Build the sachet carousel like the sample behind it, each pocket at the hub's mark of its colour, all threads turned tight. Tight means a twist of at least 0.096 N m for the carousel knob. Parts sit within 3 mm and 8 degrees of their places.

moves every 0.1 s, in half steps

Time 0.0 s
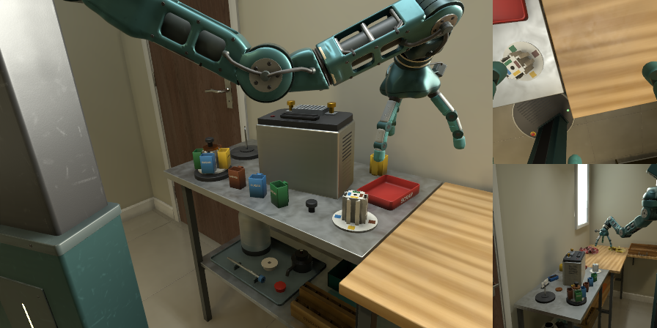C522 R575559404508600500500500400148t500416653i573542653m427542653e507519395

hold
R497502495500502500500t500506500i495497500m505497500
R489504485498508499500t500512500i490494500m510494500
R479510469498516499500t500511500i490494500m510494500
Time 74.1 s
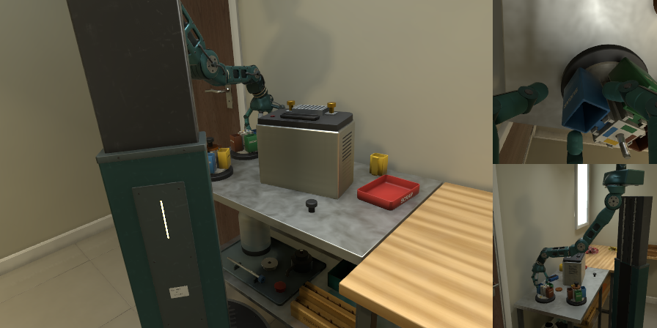C522 R508597587481598509412488453066t500459652i536521653m464521653e465523522

R500450500
R498432499504504495500
R500418497508508488500t500498500i501500500m499501500
R500414497513514482500
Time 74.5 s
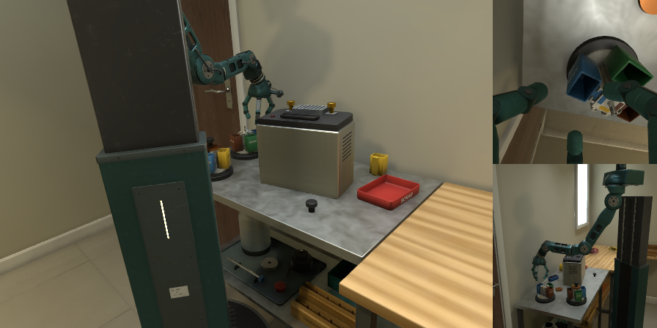C522 R508582587488598514410495457067t500459652i536521653m464521653e462526518

R501412496516518479500
R501412493517522478500
R502410494520522477500
R504410495521522479500
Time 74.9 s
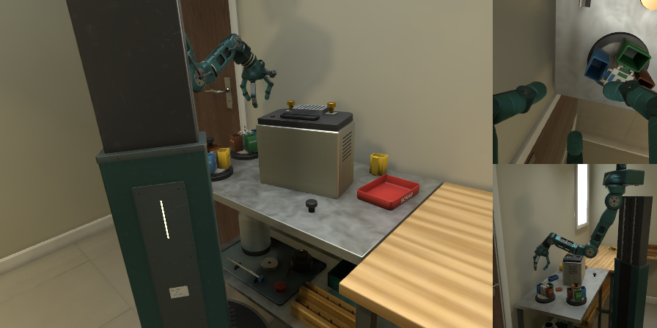C522 R509563586507596528405516472068t500458652i537521653m463521653e456530512

R504410495521522482500
R502410494521522482500
R502412494524520481500
R504416495524518484500
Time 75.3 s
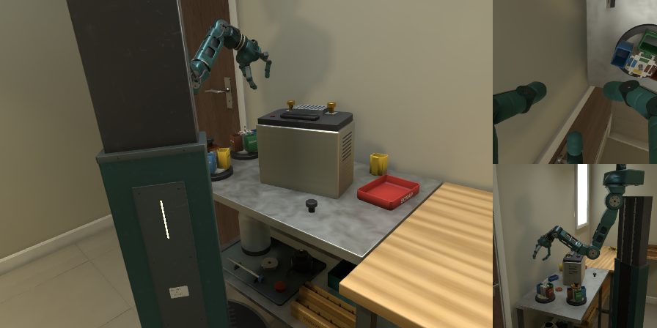C522 R510543585525587542406532491068t500458652i537521653m463521653e452532509

R504424495522518487500
R503444497516514490500
R503464497511508494500
R501482498
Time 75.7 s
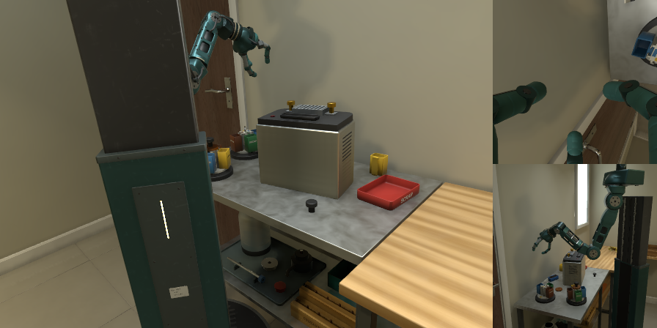C522 R511532584535580549408538503068t500458652i537521653m463521653e451532510

R500494500501500498500
hold
hold
B499500498
B499500493
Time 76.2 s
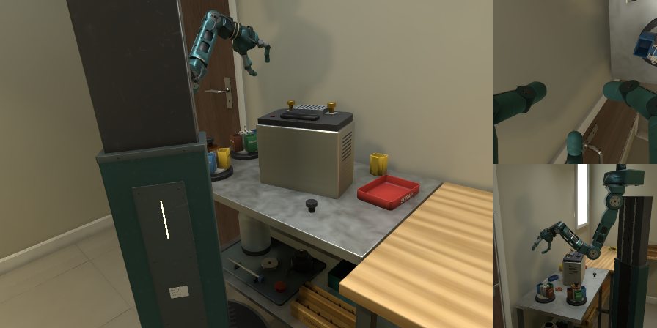C522 R511532584535580549408538503068t500458652i537521653m463521653e451532509

B498500485
B496500477
R503500500 B495500470
R503500497 B494500464
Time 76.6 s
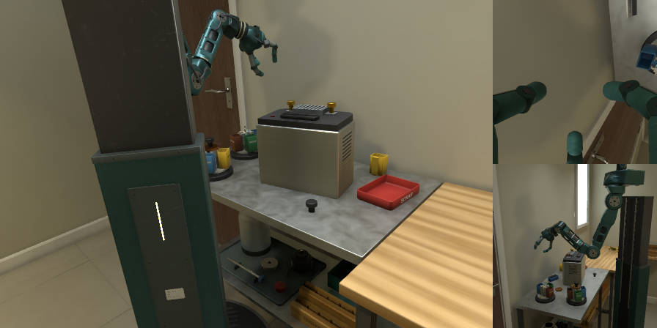C522 R519532578538580546408538509068t500458652i537521653m463521653e454532507

B493500457
B492500450
R501500498 B491500444
R501500498500502500500 B491501438
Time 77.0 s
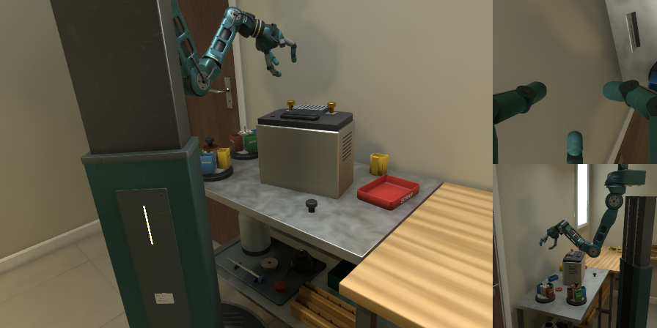C522 R536532561545580540411538523068t500458652i537521653m463521653e461532501

B490501433
B489501429
B489501425
B489501422
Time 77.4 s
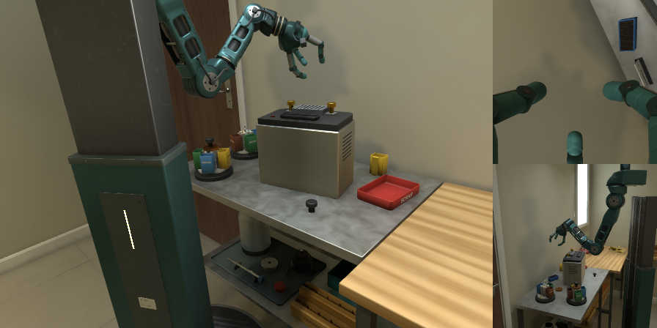C522 R555532533552580529418538542068t500458652i537521653m463521653e468532491

B488501419
B487501418
B487501417
R500498497 B488501417
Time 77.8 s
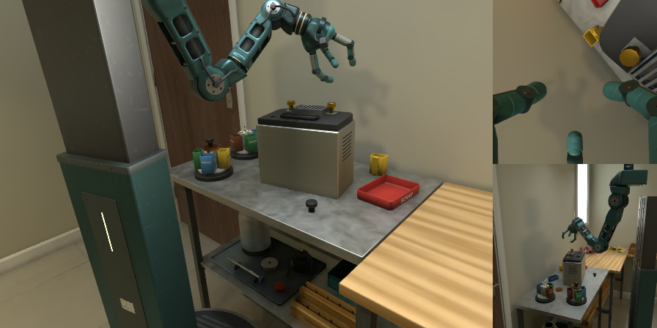C522 R568532497558580515431538561068t500458652i537521653m463521653e474532477

B488502417
B488502418
R499500502 B489502420
B489502424
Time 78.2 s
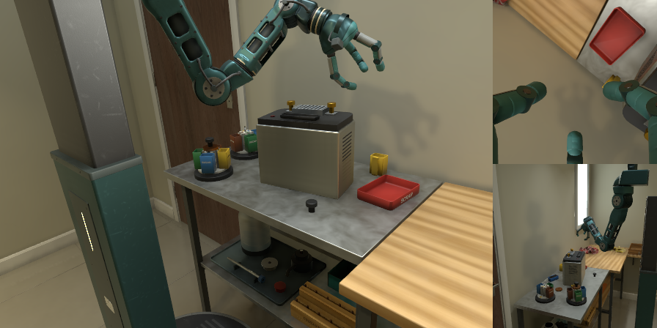C522 R573532458560580501448538576068t500458652i537521653m463521653e477532462

B490502428
B490502432
B491502436
R500500503 B492502441
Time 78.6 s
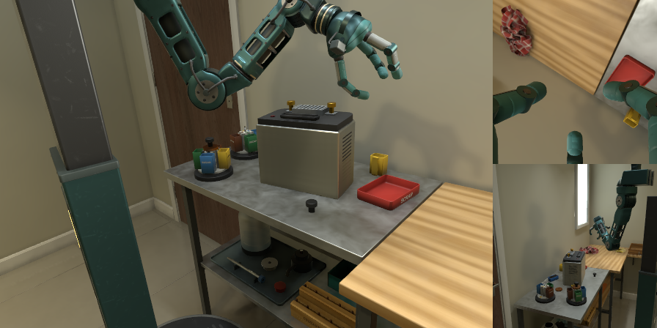C522 R569532426559580488465538585068t500458652i537521653m463521653e476532450

B493502448
B493502454
B494502460
B496501468
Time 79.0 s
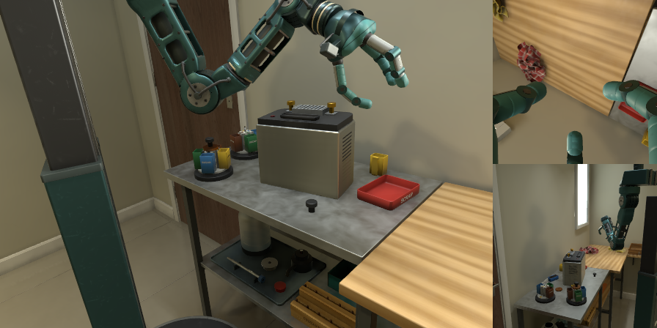C522 R562532406557580480477538590068t500458652i537521653m463521653e474532442

R500500503 B497501475
B498501481
B499501489
R502500501 B502501499
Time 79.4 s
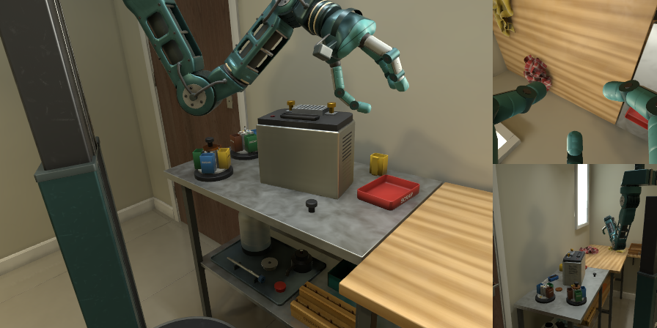C522 R559532399555580477482538591068t500458652i537521653m463521653e473532439

B506501511
B511502524
R503502505500498500500 B517502535
R505502507 B522502544
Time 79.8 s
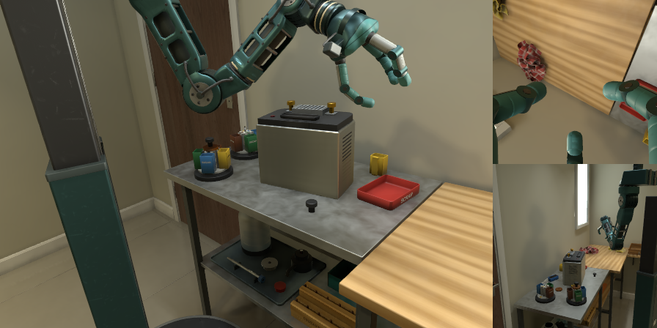C522 R566532412558580483474538589068t500458652i537521653m463521653e477532445

B526502550
B529502557
B531502562
B532502566
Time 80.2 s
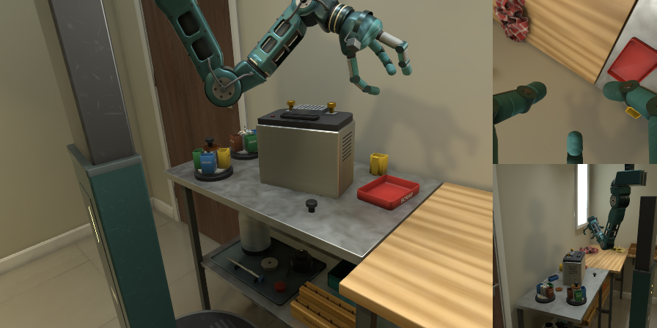C522 R581532446560580494457538582068t500458652i537521653m463521653e486532461

B532502568
B531502567
B529502563
R499498502 B527502557
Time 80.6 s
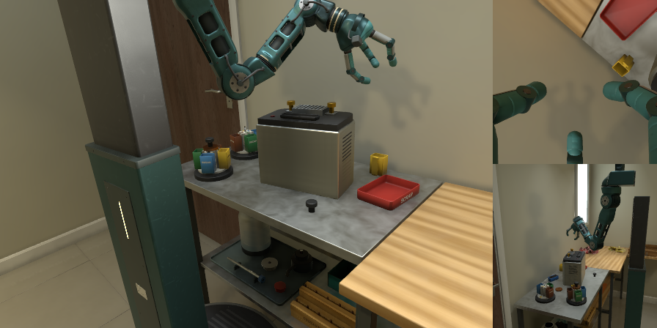C522 R588532486559580507440538570068t500458652i537521653m463521653e492532479

B523501548
R497498497 B518501537
B513501527
B508501518
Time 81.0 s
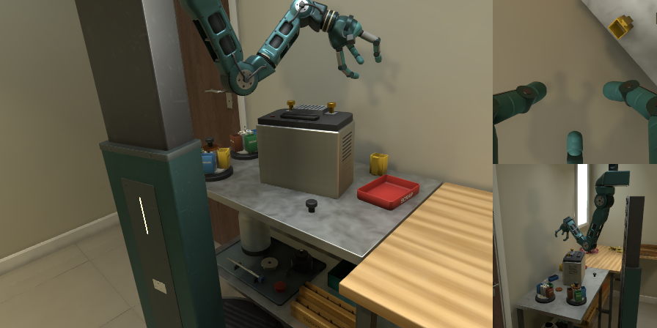C522 R588532511558580515431538562068t500458652i537521653m463521653e494532492

R500500494
R500500494
hold
hold
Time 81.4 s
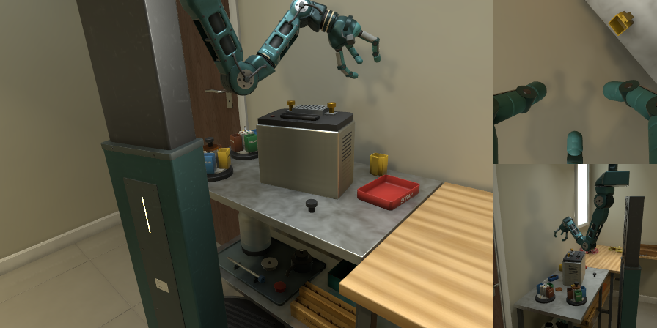C522 R588532511558580515431538561068t500458652i537521653m463521653e494532492

hold
hold
hold
hold
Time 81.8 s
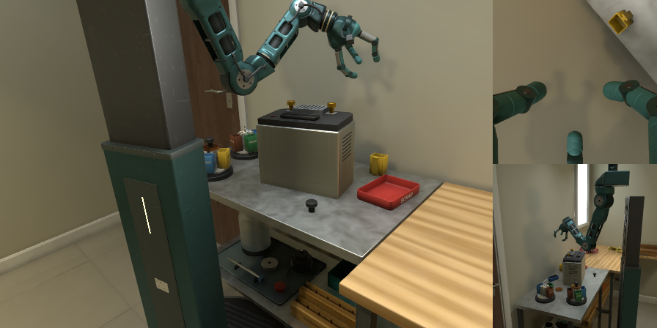C522 R588532512558580516431538561068t500458652i537521653m463521653e494532492

hold
B500500500
R500510500e500512500
R500528500e500528500
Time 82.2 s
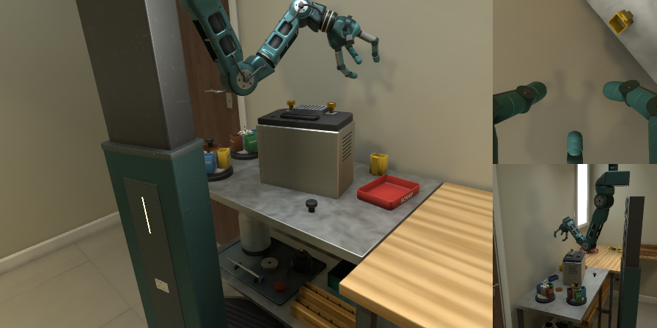C522 R588533512558580516431538561068t500458652i537521653m463521653e494533492

R500544500e498540499
R500552500e496544499
R500550500e496544499
R500544500e500542500
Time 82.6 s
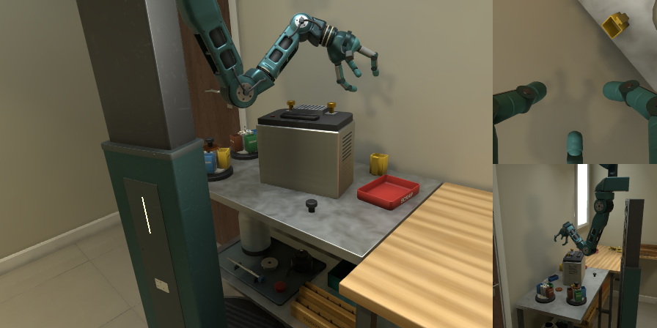C522 R588543512558580516431538561068t500458652i537521653m463521653e493542492

R500538500e502542501
R500532500e506540502
R500516500e507526504
hold
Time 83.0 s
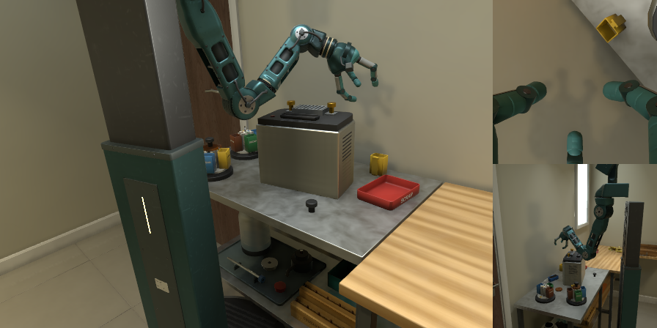C522 R588550512558580516431538561068t500458652i537521653m463521653e494550492

hold
hold
hold
R504506501497498503500
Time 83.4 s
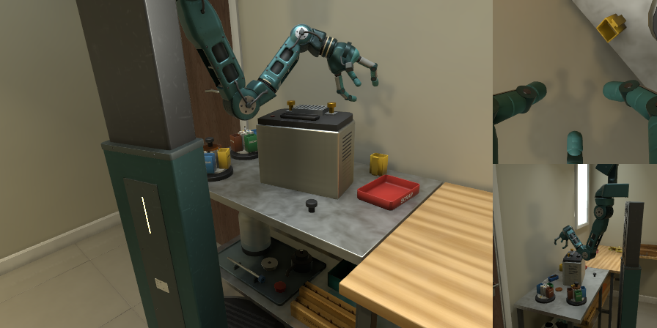C522 R588549512558580516431538561068t500458652i537521653m463521653e494550492

R509512502494494510500
R516520500488490516500
R521526500486486522500
R524530497483484525500
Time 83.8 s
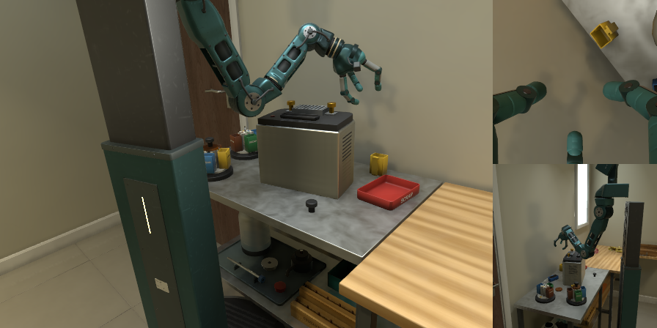C522 R591554512547587513423534553068t500458652i537521653m463521653e499547494

R525532493483482528500
R526536483485480529500
R529542472486480531500
R534554461488484529500
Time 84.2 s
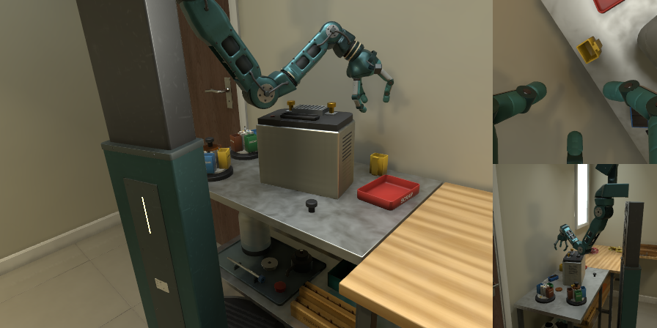C522 R596562508526596507410521538068t500458652i537521653m463521653e510542494

R536568452491488529500
R525588456493494526500
R514600469494500519500
R502604486497506513500
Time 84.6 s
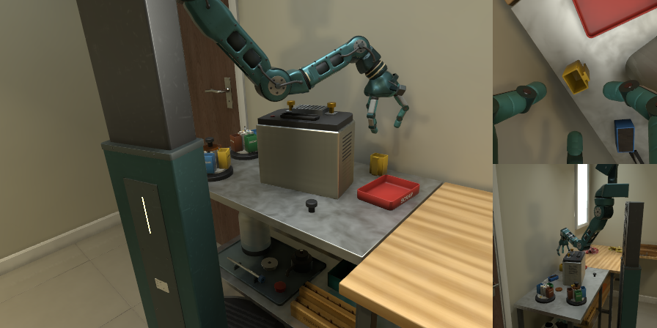C522 R601580500506600503405505532068t500458652i537521653m463521653e517538491

R497598497496508510500
R499574504496508507500
R503548505497506503500
R503524503
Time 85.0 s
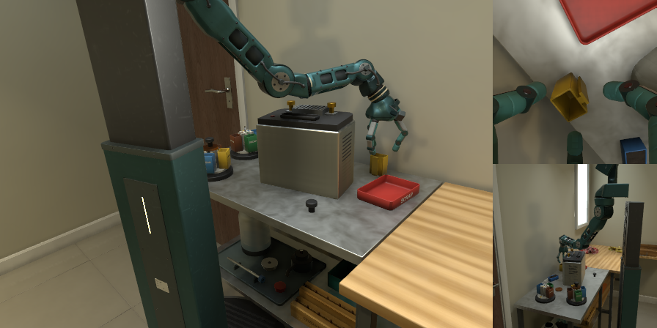C522 R601596500500600500407500537068t500458652i537521653m463521653e520535492

hold
hold
hold
R499496502504500498500
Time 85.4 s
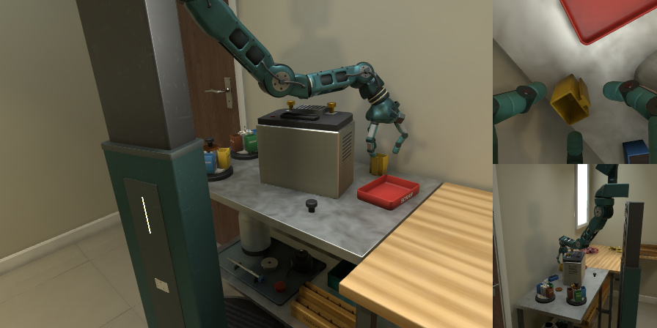C522 R601597500500600500407500537068t500458652i537521653m463521653e520535492

R500492503510498498500t500498500i502501500m498501500
R499488504517498496500
R498486506524498497500
R495490506530496502500
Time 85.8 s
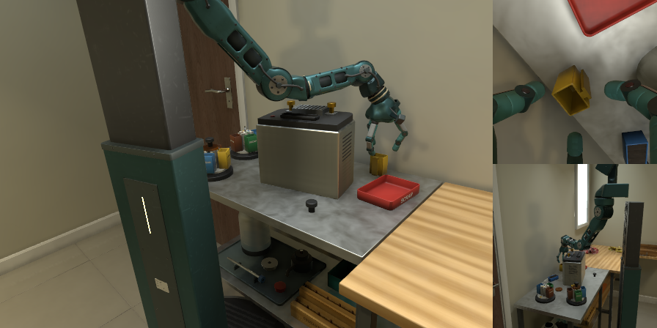C522 R601595501502599512407498536071t500456652i538522653m462522653e518538489

R497494503532496506500
R499500502530496508500
R500504500526496510500
R500506500519498509500
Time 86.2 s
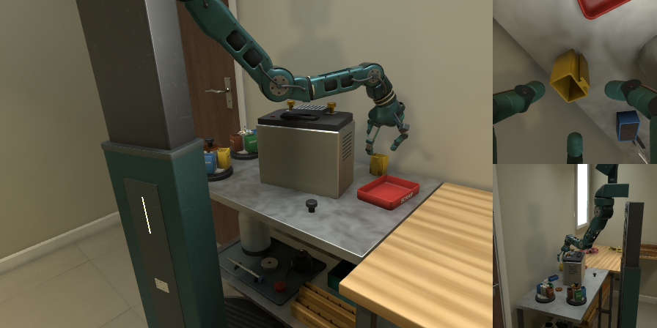C522 R600595502496594533406485531072t500456652i538522653m462522653e520537484

R500504500513500506500
hold
hold
hold
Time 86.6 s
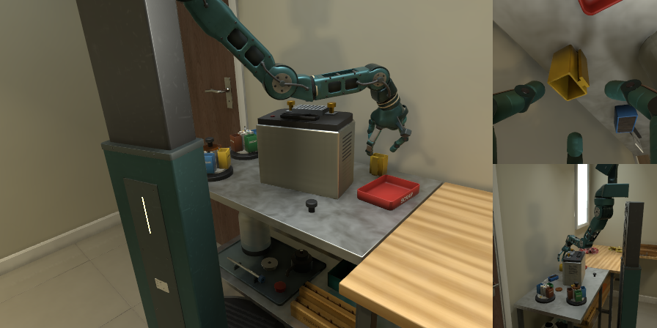C522 R600595502494592538407481530072t500456652i538522653m462522653e521535483

hold
R500510500
R500522500
R499534502
